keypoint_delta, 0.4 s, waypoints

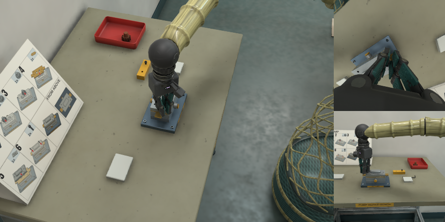R -10 1033 900, -1 100 0, -90 -1 -44, 9. Camera 1132, 0 76 65, 100 0 0

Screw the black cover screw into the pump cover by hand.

R481500500494500479509501522
